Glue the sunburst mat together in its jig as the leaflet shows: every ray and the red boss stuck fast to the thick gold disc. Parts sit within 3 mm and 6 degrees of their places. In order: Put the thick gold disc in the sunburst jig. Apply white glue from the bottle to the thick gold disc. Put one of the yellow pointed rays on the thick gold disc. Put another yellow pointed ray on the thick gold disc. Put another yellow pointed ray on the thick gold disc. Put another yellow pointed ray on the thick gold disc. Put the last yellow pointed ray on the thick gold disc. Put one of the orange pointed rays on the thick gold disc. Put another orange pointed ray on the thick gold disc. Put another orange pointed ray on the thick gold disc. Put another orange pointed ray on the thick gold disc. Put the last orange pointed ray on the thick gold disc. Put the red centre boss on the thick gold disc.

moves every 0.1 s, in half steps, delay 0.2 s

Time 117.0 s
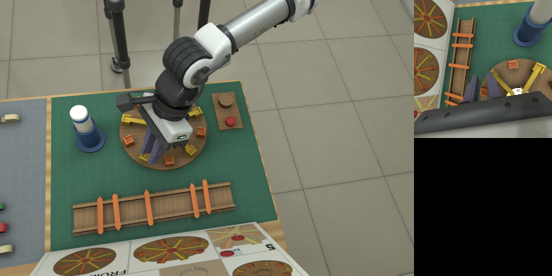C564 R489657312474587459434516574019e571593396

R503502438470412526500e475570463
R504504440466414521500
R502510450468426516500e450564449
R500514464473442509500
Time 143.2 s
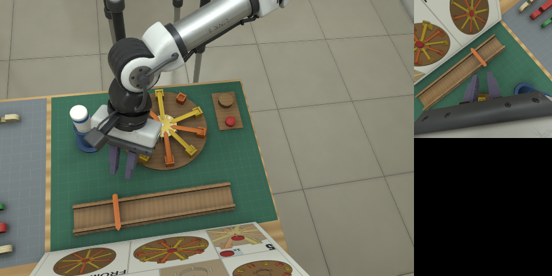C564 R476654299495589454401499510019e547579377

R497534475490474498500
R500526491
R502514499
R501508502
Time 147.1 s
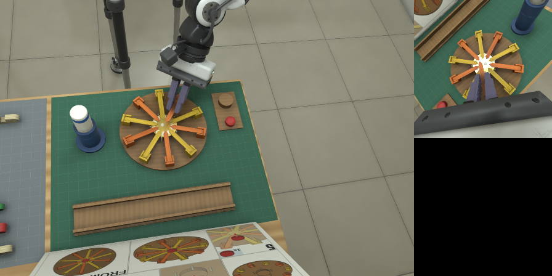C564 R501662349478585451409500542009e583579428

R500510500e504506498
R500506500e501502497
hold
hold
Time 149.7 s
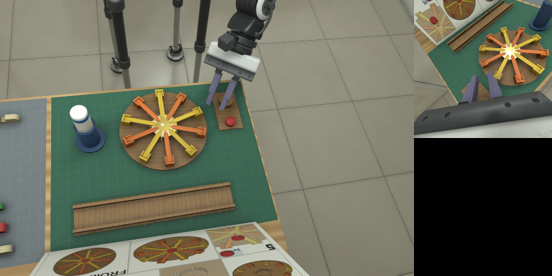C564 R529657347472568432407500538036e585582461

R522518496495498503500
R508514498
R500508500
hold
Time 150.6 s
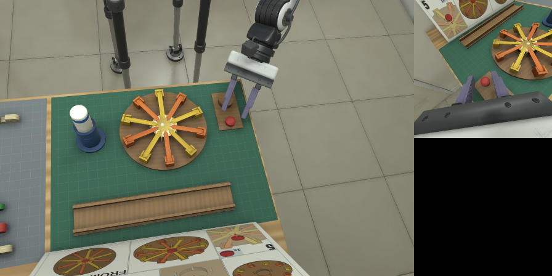C564 R535661346472563428407500536038e586590464

R500520496
hold
hold
R500500500500500500483
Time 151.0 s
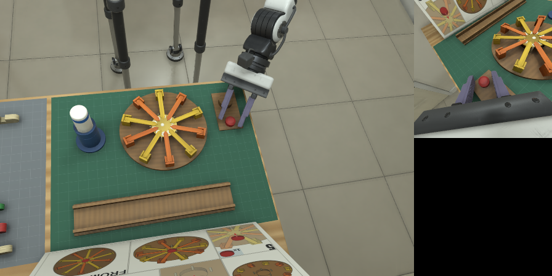C564 R534668344471563428407500536038e587598464

hold
hold
hold
hold
hold
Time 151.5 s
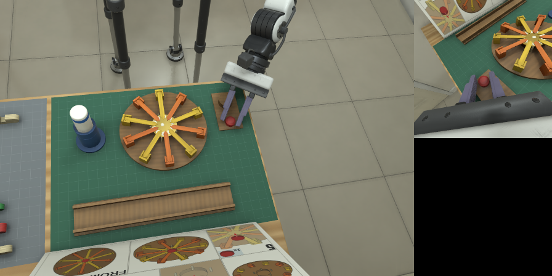C564 R534668344472563428407500536024e587598464

R500500500500500500497
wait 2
R500482500
R493462499e497462499
R462454494e501488488
R425456488e507528468
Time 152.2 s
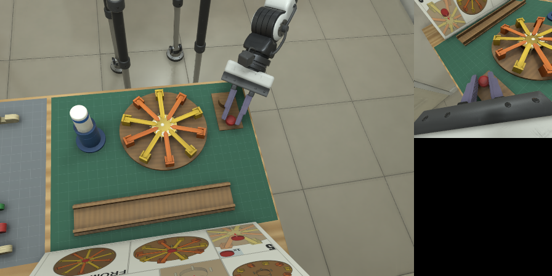C564 R534664344472563427407500536023e587594464

R400470482e510564444
R388484481e505586420
R386496480e497586399
R393502481e490574393
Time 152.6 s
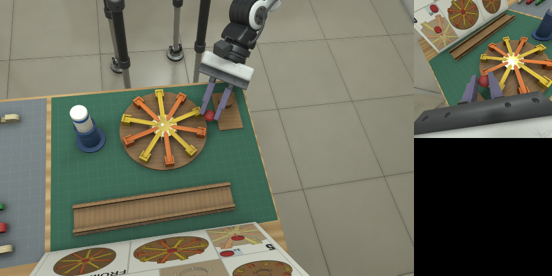C564 R514658341471563428407500537023e589606452

R415514486e486560411
R444516490e484546439
R473516495
R493514499
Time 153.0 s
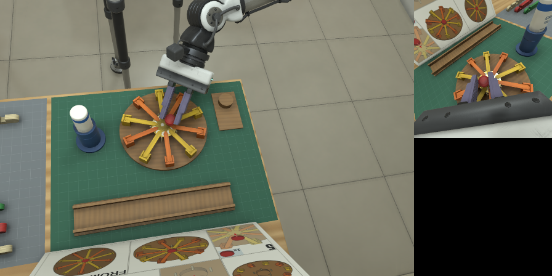C564 R495660338471563428407500537023e586619433

R500510500
hold
hold
hold
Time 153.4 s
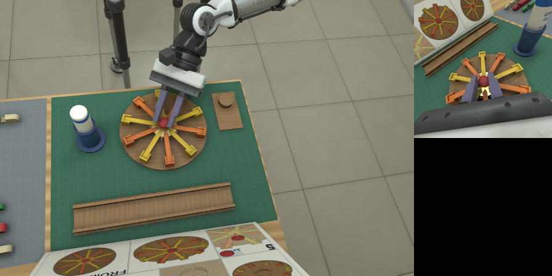C564 R494662338471563428407500537023e585621433

R500506500
R500510500
R500510500
R500508500
R500506500
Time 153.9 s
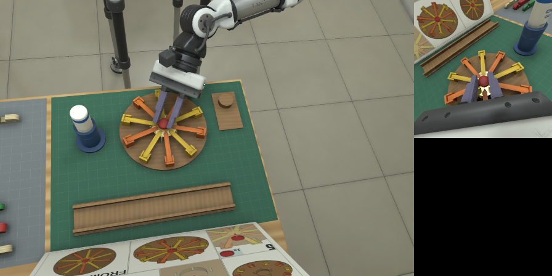C564 R494664338471563428407500537023e585623433

R500504500500500500511
hold
hold
hold
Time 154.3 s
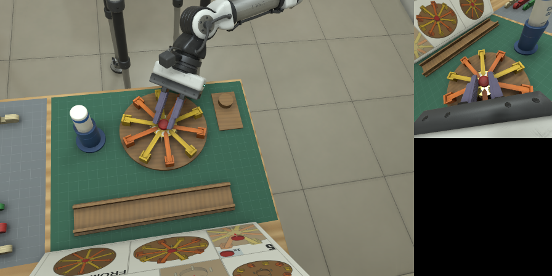C564 R494664338471563427407500537023e585623433

R498502501
R498502501
hold
hold
R500486500
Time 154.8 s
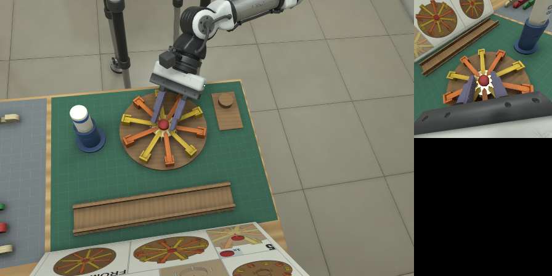C564 R494664338471563428407500537034e585623433

R500468500502500499540
R501446502504500498540e509442487
R504428507508500498540
R506416517517500494540
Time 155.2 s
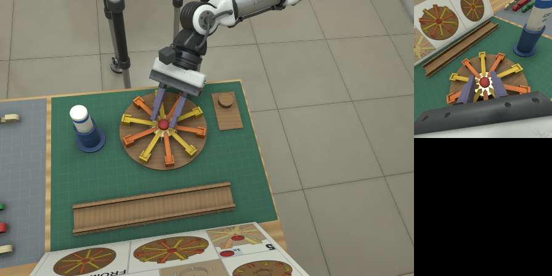C564 R494658338472564428407500537034e586617432

R510412526526500490540
R513422531533500486540
R514438533536500487540
R509460527531500490537
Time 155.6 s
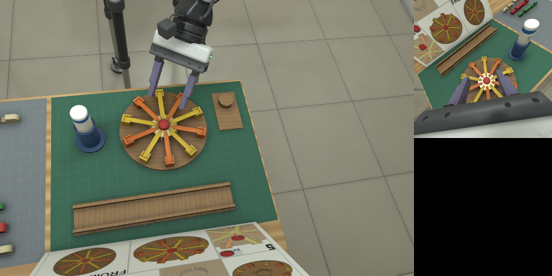C564 R497640342477577440407500536073e586592429

R507478519521502492500
R504490509511502495500
Re497488499
hold
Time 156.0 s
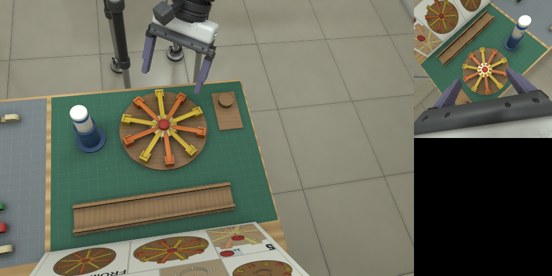C564 R498633347481587454407500537110e583581428

hold
hold
hold
hold
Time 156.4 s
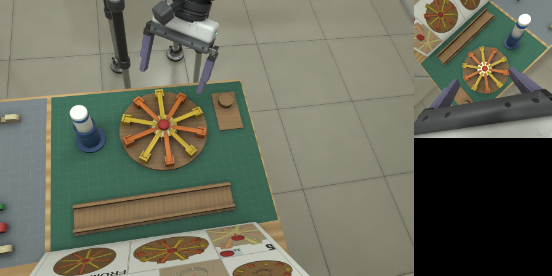C564 R498633347482587454407500537110e583580428

hold
hold
hold
hold
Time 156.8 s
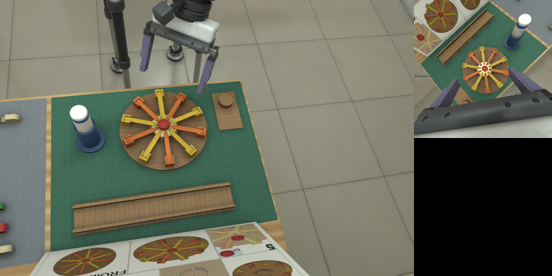C564 R498633347482587454407500537110e583580428

hold
